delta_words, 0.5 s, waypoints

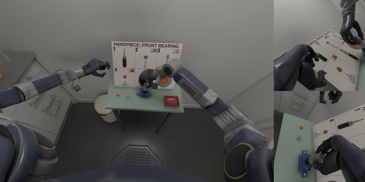R 52 578 393, 1 100 0, -84 1 54, 19, tips 16 30 124, 22 64 125, 4 63 125, -12 59 122, -27 60 109. L -175 531 466, 62 71 34, -62 71 -34, 16, tips 17 -25 106, 17 -69 108, 6 -43 75, -10 -40 66, -22 -39 59. Base. Head 3 58. Camera 693, 0 85 52, 100 0 0

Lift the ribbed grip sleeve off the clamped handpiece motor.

R up 1 away 2 ccw 60 close 15t499515495i499490497m500496499r500500500l500500500 L right 0 open 1t500500500m500500499r500500499l500500500 B500500500
